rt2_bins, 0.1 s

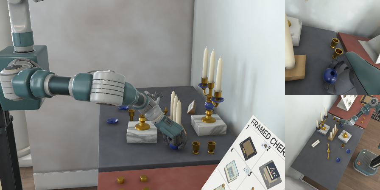R 622 -63 25, 13 20 -97, 86 -50 1, 38, tips 15 19 124, 24 72 126, 6 71 125, -10 40 66, -21 39 60. Base. Camera 404 -1237 671, 7 94 -34, 100 -8 -1

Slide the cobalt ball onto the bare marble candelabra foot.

0 128 128 128 128 128 128 194 128 131 127 128 125 128 128 130 127 128 128 128 128 128 128 128 128 128
